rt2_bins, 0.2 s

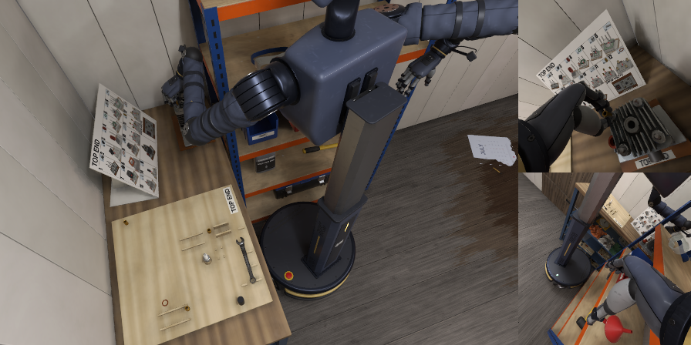R 17 -466 242, 0 0 -100, 13 99 0, 96, tips 15 -12 123, 21 106 124, 4 106 125, -13 107 122, -28 104 102. L 580 287 195, 0 1 -100, -25 -97 -1, 3, tips 16 -36 123, 24 -56 125, 6 -54 125, -10 -43 56, -22 -42 51. Base. Camera -428 561 1135, 46 -30 -83, -59 -81 -4

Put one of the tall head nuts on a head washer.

0 128 128 128 128 128 128 0 128 128 128 128 128 128 128 128 128 128 128 128 128 128 128 128 128 124 128 128 128 255 128 128 128 128 128 128 128 128 128 128 128 128 128 128 128 128 128 128
